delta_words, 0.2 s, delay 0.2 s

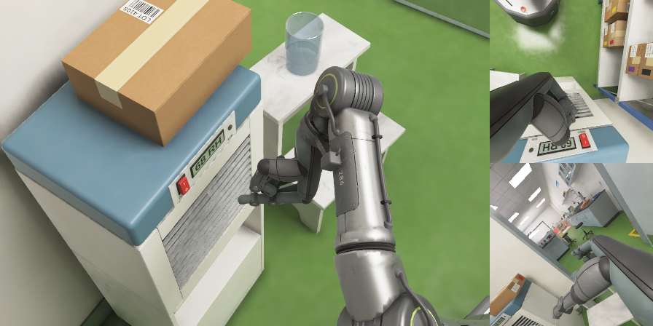R 655 723 969, -93 19 -30, -31 -2 95, 114, tips 18 -13 147, 25 124 148, 5 125 149, -15 125 145, -33 123 122. L -22 811 454, -90 41 -10, -42 -90 13, 0, tips 25 -52 96, 20 -57 148, 7 -52 88, -12 -48 78, -26 -46 71. Camera 1447, -3 84 54, 100 3 0

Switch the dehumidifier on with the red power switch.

R right 0 L right 7 down 1 near 3 ccw 1 tipright 1t501499501i500500501m500500500r500500500l500500500
